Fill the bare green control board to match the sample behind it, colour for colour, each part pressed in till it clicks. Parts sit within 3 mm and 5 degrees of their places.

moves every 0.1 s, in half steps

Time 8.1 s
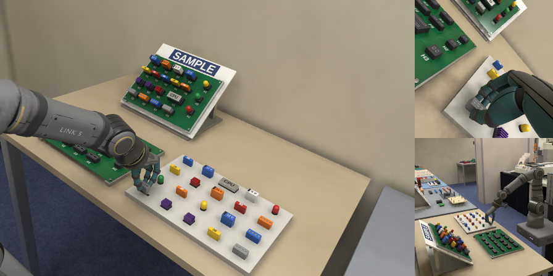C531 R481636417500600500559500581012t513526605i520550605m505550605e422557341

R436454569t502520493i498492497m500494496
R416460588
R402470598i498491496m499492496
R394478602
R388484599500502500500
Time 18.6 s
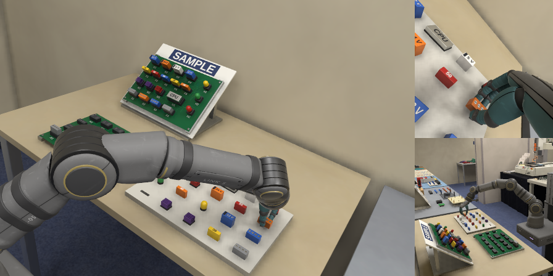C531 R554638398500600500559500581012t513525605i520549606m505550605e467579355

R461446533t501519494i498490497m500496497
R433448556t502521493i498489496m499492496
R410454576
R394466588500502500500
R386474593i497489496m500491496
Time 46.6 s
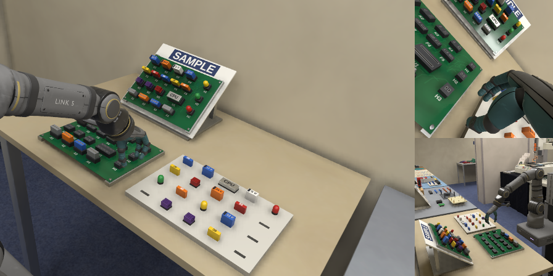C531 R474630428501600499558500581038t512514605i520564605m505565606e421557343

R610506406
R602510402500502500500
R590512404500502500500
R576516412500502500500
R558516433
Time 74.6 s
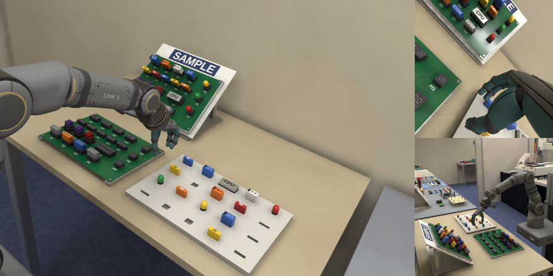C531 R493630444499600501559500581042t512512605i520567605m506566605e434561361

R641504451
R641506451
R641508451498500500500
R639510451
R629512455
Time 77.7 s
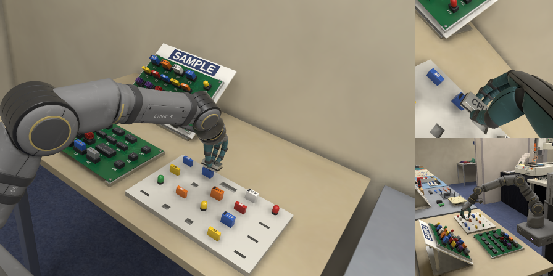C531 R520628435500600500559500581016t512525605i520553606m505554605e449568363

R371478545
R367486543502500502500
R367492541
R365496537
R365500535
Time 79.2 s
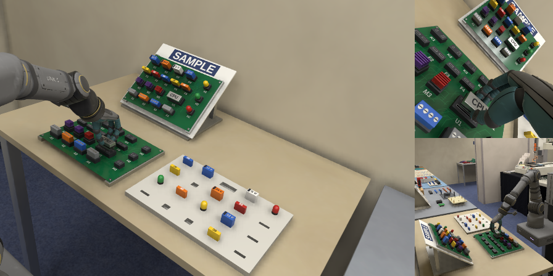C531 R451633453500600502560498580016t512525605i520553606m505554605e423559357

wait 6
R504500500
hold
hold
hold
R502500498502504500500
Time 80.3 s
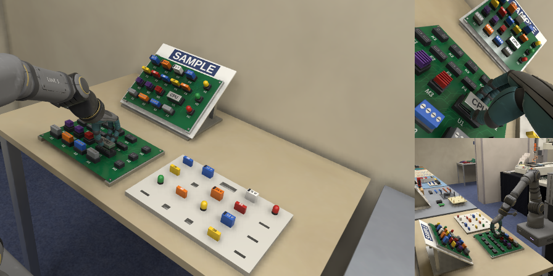C531 R451634453500600502560499580016t512525605i520553606m505554605e424559358

R502500498504508500500
R502504500
R502510500
R502516500
R502520500
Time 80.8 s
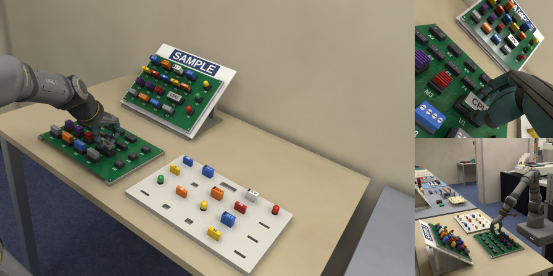C531 R451636453500600504563497578016t512525605i520553606m505554605e423559358

R502524500
R502526500
R502526498
R502520498
R502504498
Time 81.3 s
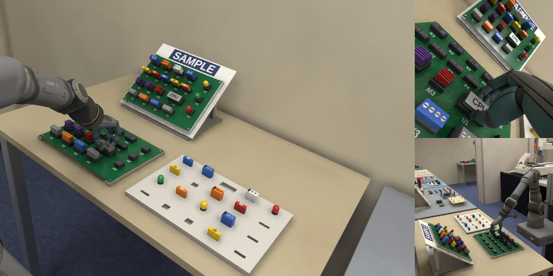C531 R451637453500600504563497578016t512525604i520552606m505553605e424559359

R502496500
R500494500
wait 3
R502498498t502515495i498491497m500493497
R502500500t500505499i499497499m500497499
Rt500499500i500501500m500501500
R502498500t500499500i500501500m500501500
R504486498t500499500i500502500m500502500
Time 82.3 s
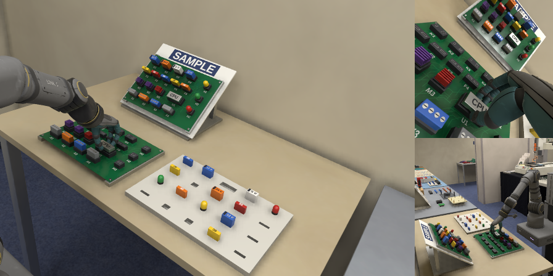C531 R451637453500600504563497578019t512523605i520554606m505555605e424559359

R510474496t500498500i500502500m500502500
R534464489t500495500i500507500m500505500
R564464479498498500500t501493500i500507500m500506500
R595470472t501496500
R615480465498496500500
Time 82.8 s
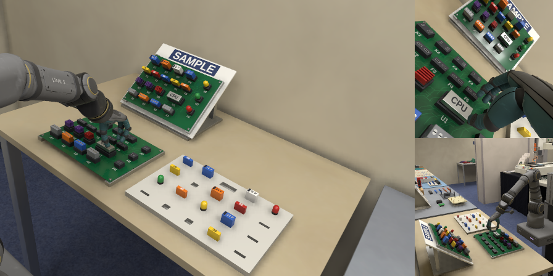C531 R459631450500600503562498578032t513517605i520561606m505561605e424558356

R625488463498496500500
R631494461498496500500
R631500459
R629506461498496500500
R621512463498496498500
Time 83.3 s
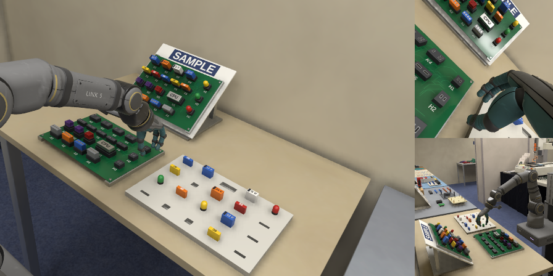C531 R484630443499600502560499580033t513517605i520562606m505562605e430559357

R605516468
R579518476498498498500
R552516483
R528512491
hold
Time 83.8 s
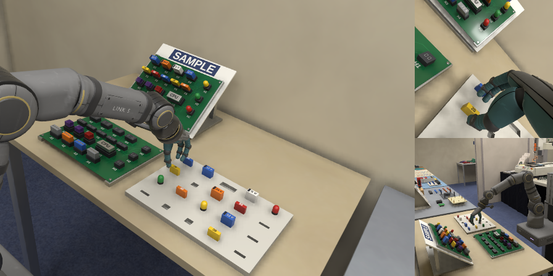C531 R499633438500600500559500581033t513517605i520562606m505562605e436561360

hold
hold
hold
R502516500t500507500i500493500m500494500
R502530500
R502538500t500507500i500492500
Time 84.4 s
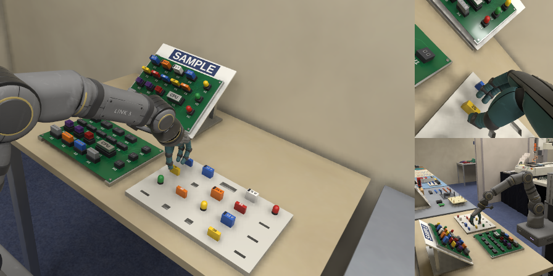C531 R500636438500600500559500581024t513521605i520557606m505558606e437562361

R502532500t500505500i500492500m500494500
R500522500t500504500i500492499m500494500
Rt500505500i500492499m500494500
Rt500505500i500493500m500494500
Rt500505500i500494500m500494500
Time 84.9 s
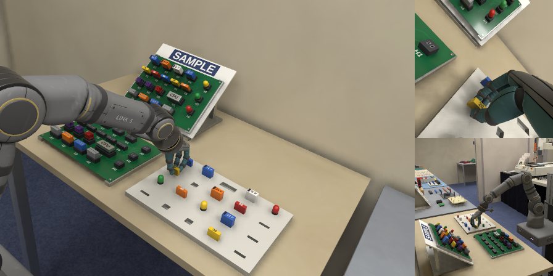C531 R500640438500600500559499581008t513528605i521547606m505550606e438562361

Rt500500499i499500499m500494499
Rt500503499i499497498m500499499
Rt501511497i498492498m500497498
R502498500t501518494i498489497m499494497
R502488500t502521492i497487496m499491496
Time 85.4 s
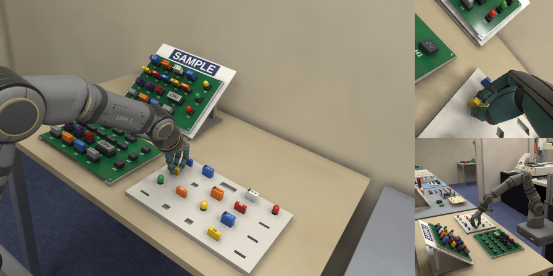C531 R500640438500600500559499581005t513529605i521547607m506547605e438562361

R496476502i496487494m499491495
R478460513i496487495
R451452531
R421454550
R398460566500502500500
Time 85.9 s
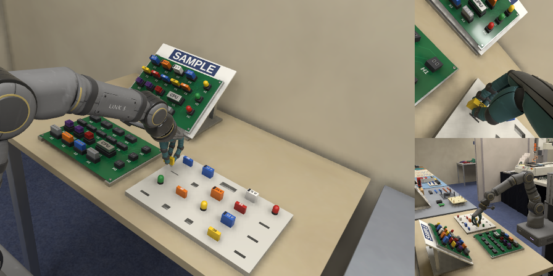C531 R493633442500600500559500581004t512530605i522545606m505547605e434561361

R382470575
R376476579
R372482581500502500500
R372488583
R372492583502504500500
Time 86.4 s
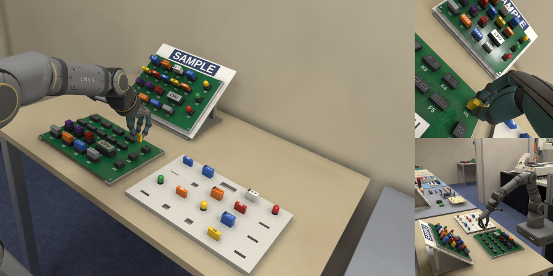C531 R469629458500600500560500580004t512530605i522544606m505547605e428561364

R372496583
R370500581t504520492
R370502581502502500500
R372508581
R374512579502504500500
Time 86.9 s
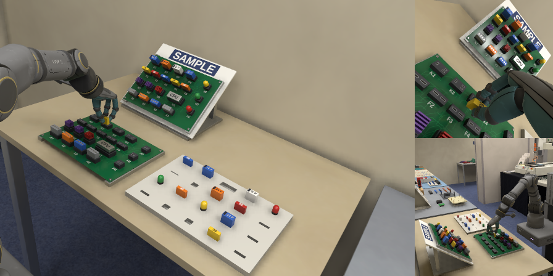C531 R446628473501600501561499579004t512530605i522544606m505547605e422565375

R388518571
R407524558
R439524539
R468522519
R488514508t505520492i495488495
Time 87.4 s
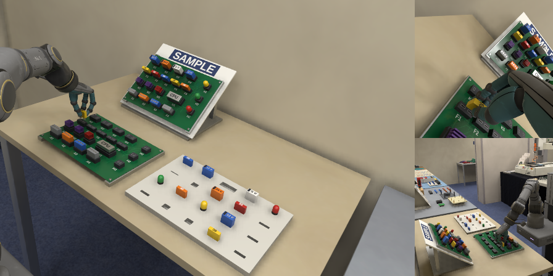C531 R427632485501600501563499578004t512530605i522544606m505547605e416573385

hold
hold
hold
hold
R504500498502502506500
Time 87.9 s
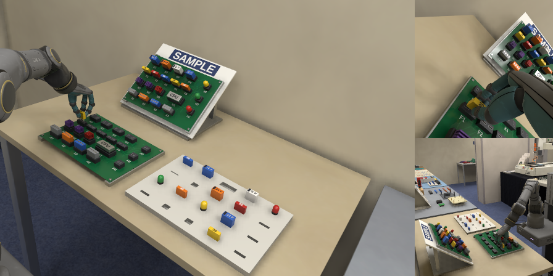C531 R426634486501600501563499578004t513530605i519546606m505547605e416573386

R506502500506502512500
R506506500506502512500
R506510500
R502514498
R502518498
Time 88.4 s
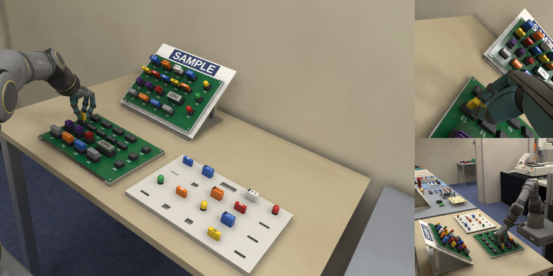C531 R426635486495600504564500577004t513530605i519545606m505547605e417572385

R502524498
R502528498
Rt504520492m500492497
hold
R500506500
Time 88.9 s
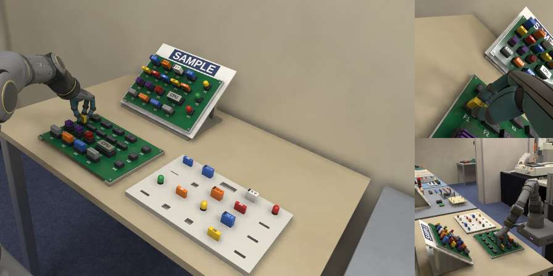C531 R426637486495600505563500577004t513530605i519545606m506547605e417573385

R500496500
R500494500
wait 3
R502498500t503515494i498490496m499494497
R502500500t501505499i500497499m500498499
Rt500499500i500501500m500501500
R500498498t500499500
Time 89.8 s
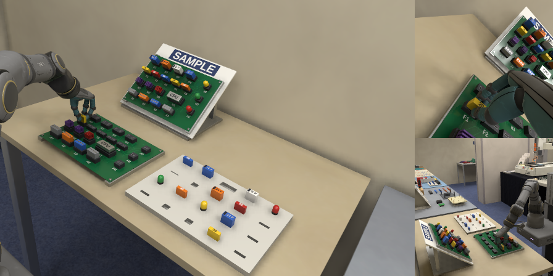C531 R426637486495600504564500577006t512528605i520546607m506547606e417573385

R500484498t500499500i499502500m500502500
R506470496t500498500i499502500m500503500
R530462479t500495500i499508500m500506500
R561464459498500500500t500490500i500512499m500510500
R591472438498498498500i501512499m499509500
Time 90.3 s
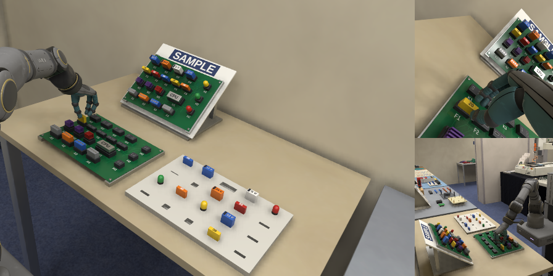C531 R429632483495600504563500577018t512523605i519554606m506554606e419570382

R610478426t501495500i501507499
R620486419
R624490417
R624494417498500498500
R624494417498498498500
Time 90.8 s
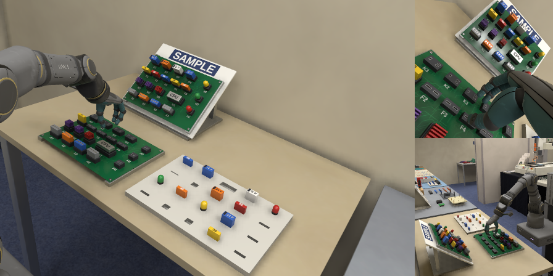C531 R452629468496600503563500578030t513518605i520561605m505560606e425563370

R624496417i500499500
R624498415498498498500
R624498415
R624500415
R624500417498498498500
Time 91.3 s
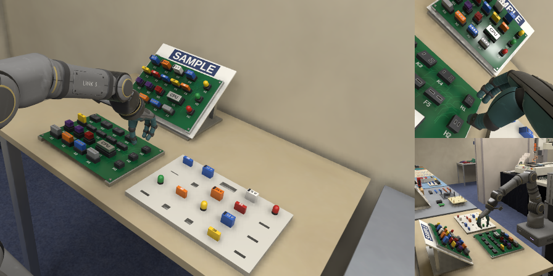C531 R476629451497600502562500579029t513518605i520560605m505560606e429560361

R624502417
R624502417498498498500
R624502415
R624504415498498498500
R624504415
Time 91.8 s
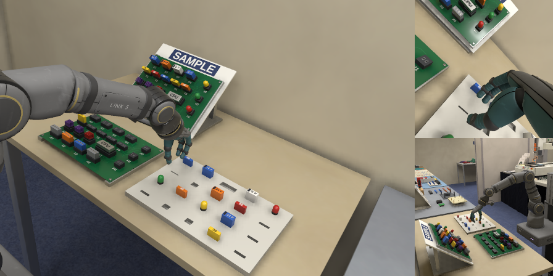C531 R498629436498600502561500579029t513518605i520560605m505560606e435561358

R624506417498498498500
R624506417
R624508417498498496500
R622510417
R612512423
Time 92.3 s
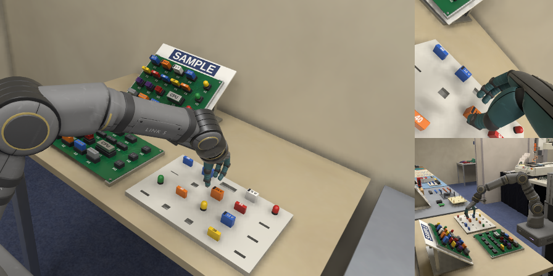C531 R525631418499600500560500580029t513518605i520560605m505560606e446565358

R598512432
R575514450
R551514465500500498500
R528510481
hold
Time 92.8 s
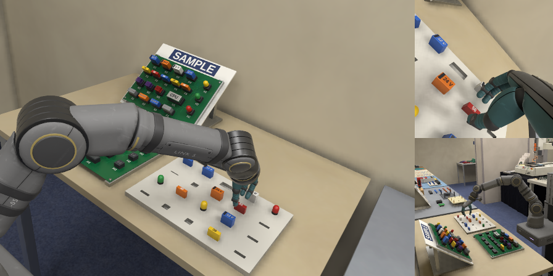C531 R540633408500600500560500580029t513518605i520560605m505560606e456569357

hold
hold
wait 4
R498498502
hold
hold
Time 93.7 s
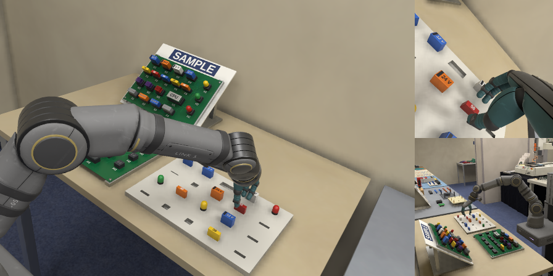C531 R540633408500600500560500580029t513518605i520560605m505560606e456570357

hold
hold
R502516502500498500500t500507500i500495500m500494500
R504532504
R504540504i500494500m500494500
R502536504t500506500i500494500m500494500
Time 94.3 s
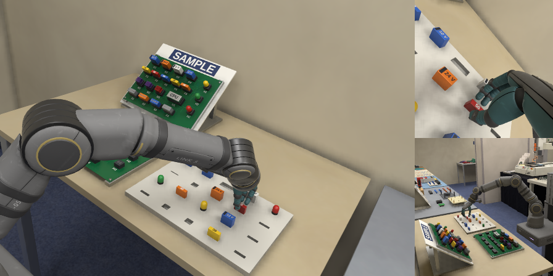C531 R541638408500600500559500581017t513525605i520554606m505554606e457570357

R502522502t500506500i500494500m500494500
Rt500506500i500494500m500494500
Rt500506500i500494500m500494500
Rt499503499i500494499m500494499
Rt500506498i500497499m500497498
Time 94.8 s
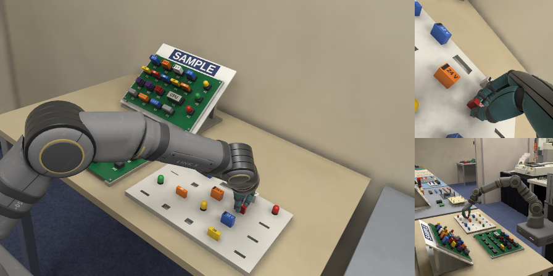C531 R541640408500600500559500581006t513529605i520547606m505547606e458571357

Rt501514495i499495498m500495497
R500490500t502521492i498493497m499493496
R498476502t502521491i498492496m499491495
R484456510t502521492i498490496m499490495
R466442521t502520492
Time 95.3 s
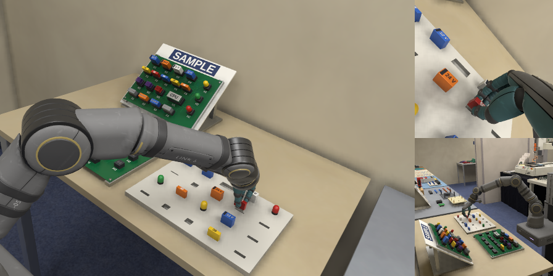C531 R540636409500600500559500581004t513531605i520548605m505547605e457570357

R437440543
R411448560
R392460572
R384470577500502500500
R380478579
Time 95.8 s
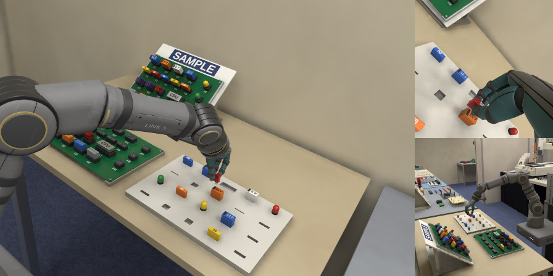C531 R521627421501600500559499580004t513531605i521547605m505547605e445564357

R378484579
R378488579500502502500
R378492579
R378494581
R378498581502502500500
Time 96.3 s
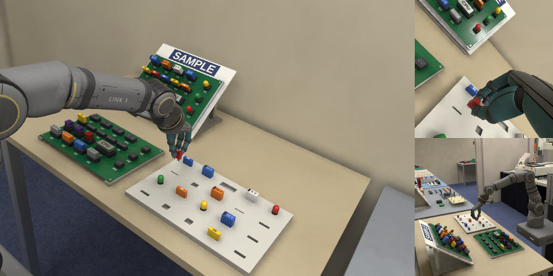C531 R497625438500600500560500580004t513531605i521547605m505547605e434560358

R378498581
R378500581
R378502581
R378504581500502500500
R378506581
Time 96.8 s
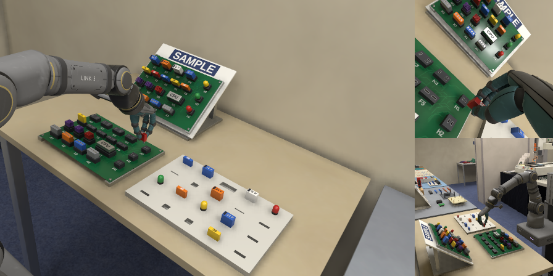C531 R475625452501600501561499579004t513531605i521547605m505547605e428560361

R378508579
R378510579502502500500
R378514579
R380518579502502500500
R382522577
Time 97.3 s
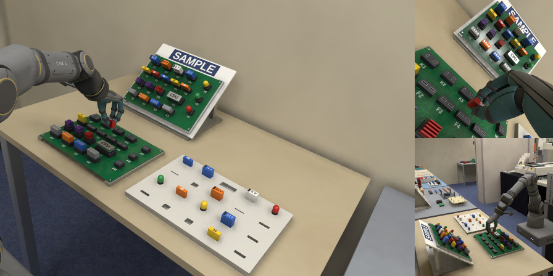C531 R448628470501600501562499578004t513531605i521547605m505547605e424563370

R396526570502502500500
R415530556
R445528537
R470524519
hold
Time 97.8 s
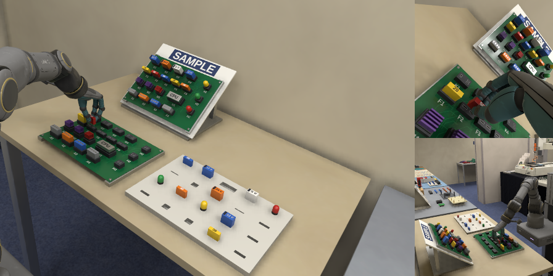C531 R434633479501600501563498578004t513531605i521547605m505547605e420568380

hold
R500502500
hold
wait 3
Rt503520492i497489496
R504498498
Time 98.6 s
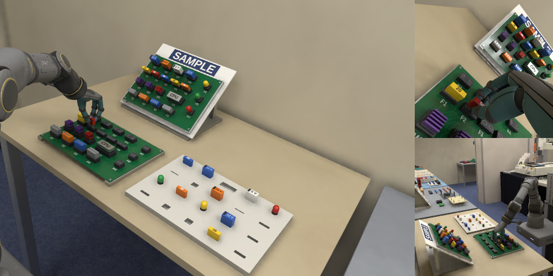C531 R434634479501600502563498578004t513531605i520547606m505547605e420569380

hold
hold
hold
R502500498502490500500
R502500498506482498500
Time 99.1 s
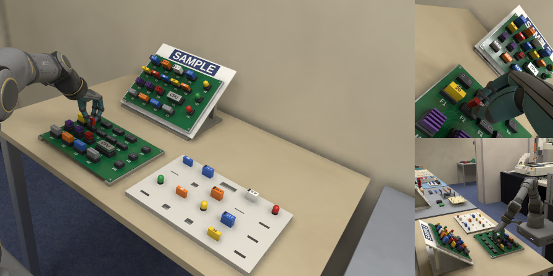C531 R434634479501600502561498579004t513531605i520547606m505547605e420569380

R502500498506482498500
R502500498504488500500
R502504498
R502508500
R502514500
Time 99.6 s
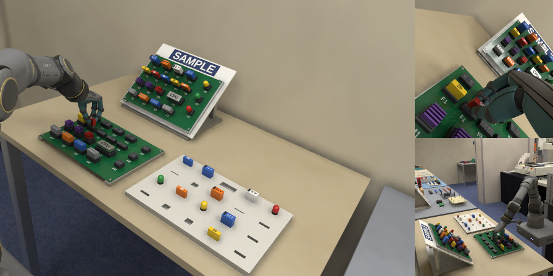C531 R434635479501600504555496583004t513531605i520547606m505547605e421567378

R502518500
R502524498
R502528498
R502528498
R502522500
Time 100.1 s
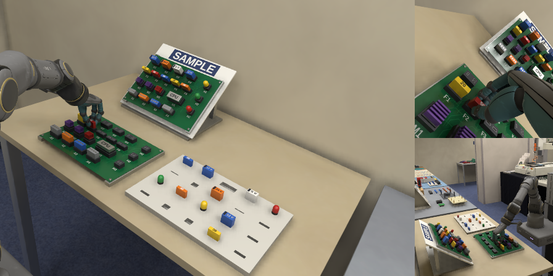C531 R434637479501600505555495583003t513531605i520547606m505547605e421568379

R502506500
R502496498
R502494498
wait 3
R502498498t501510497i499494498m500495498
R502500500t500501500i500499500m500499500
Rt500499500i500501500m500501500
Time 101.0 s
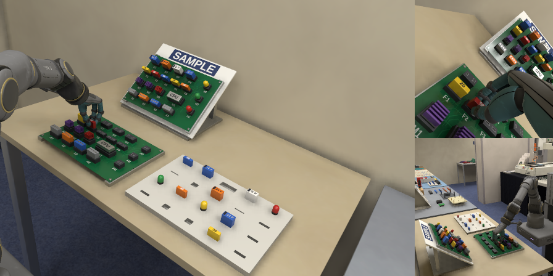C531 R434636479501600504555496583006t514530605i520548606m506548606e421568379

R502498498t500499500i500502500m500502500
R502486498t500498499i500502499m500502499
R506470496i500503500m500503500
R532460487t500492500i500508500m500508500
R565460473498502500500t500490500i500510500m500510500
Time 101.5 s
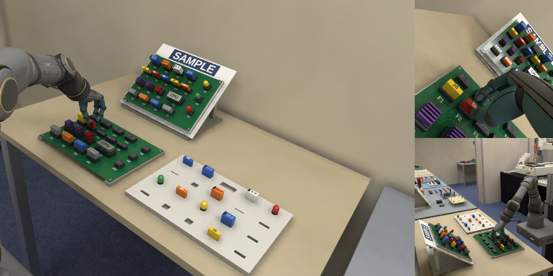C531 R437632478501600504556496583017t513525605i520554606m506554606e421567377

R599468460
R621478451t499496500
R633486447498502502500
R639492443
R641498443498504500500
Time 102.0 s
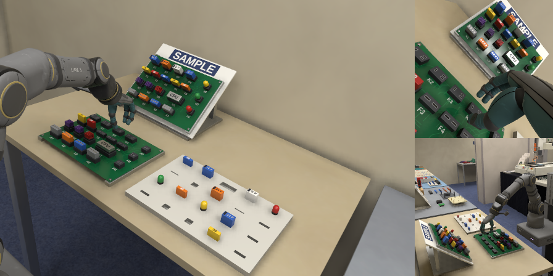C531 R461629469500600503557497582029t513519605i520560606m506560605e428564371

R641500443498502500500
R639504443496502500500
R639506443
R639510443498502500500
R637512443498504500500
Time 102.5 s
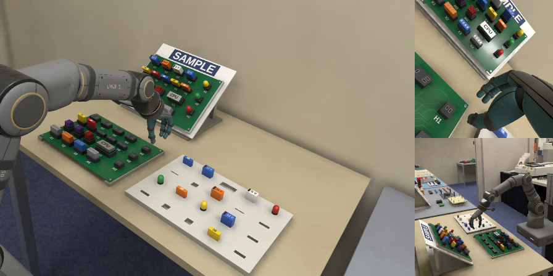C531 R486630458500600501558499582029t513519605i520560606m506560605e436564368

R627514447
R613516455
R585516466498502500500
R557516477
R530512487
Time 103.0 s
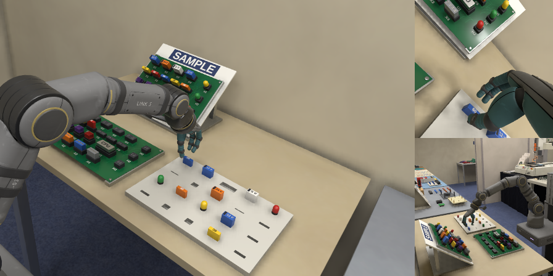C531 R507633450500600500559500581029t513519605i520560606m506560605e445567368

hold
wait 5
R500500502
hold
hold
hold
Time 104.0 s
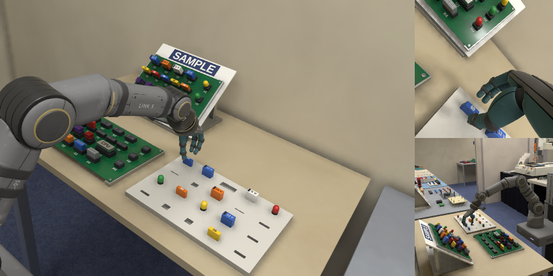C531 R508634449500600500559500581029t513519605i520560606m506560605e446568368

R500514500t500505500i500496500m500497500
R500528500502500502500t500507500i500494500m500494500
R500536500t500507500i500494500
R500532500t500506500i500494500m500494500
R500520500t500505500i500494500m500494500
